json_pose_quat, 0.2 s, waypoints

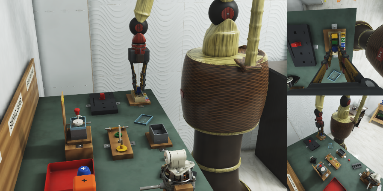R 406 -18 83, 1 0 -100, -100 -7 -1, 20. Camera 558 1353 605, -12 -92 -38, -99 13 0
{"arm": {"position": [0.406, -0.018, 0.083], "rotation": [0.003, -0.732, 0.681, -0.002], "gripper": 0.020}}

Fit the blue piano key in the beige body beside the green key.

{"arm": {"position": [0.406, -0.018, 0.077], "rotation": [0.003, -0.732, 0.681, -0.003], "gripper": 0.000}}
